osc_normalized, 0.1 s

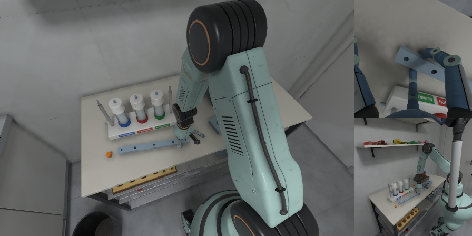R 376 39 24, 0 0 -100, 16 99 0, 93, tips 0 -105 134, 25 15 148, -26 15 148. Base. Head -19 55. Camera 38 186 747, 54 -19 -82, -33 -95 0

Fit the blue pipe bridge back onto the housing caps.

[0.000, 0.000, 0.000, 0.000, 0.000, 0.000, -0.21, 0.000, -0.007, -0.001, -0.010, -0.009, -0.003, 0.012, -0.005, -0.003, 0.000, 0.000, 0.000, 0.000, 0.000]
